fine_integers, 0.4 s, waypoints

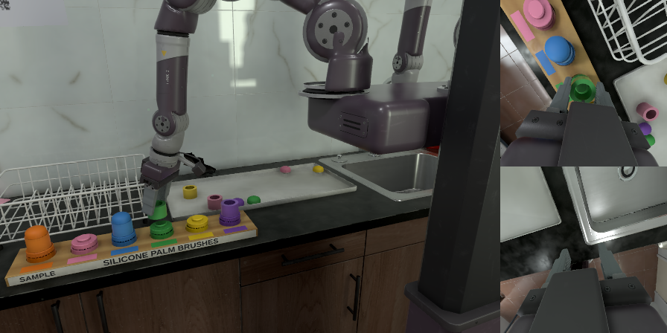R 334 -216 199, 13 -1 -99, -11 -99 0, 55. L 317 520 100, 19 24 -95, 79 -62 0, 46. Base. Camera -492 554 451, 89 -32 -31, -34 -94 -2
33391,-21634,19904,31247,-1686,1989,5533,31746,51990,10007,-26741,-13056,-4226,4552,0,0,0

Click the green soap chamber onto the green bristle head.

33389,-21618,19890,31279,-1491,1959,5533,31473,51238,8207,-26729,-13100,-4225,3128,10,-6,-3
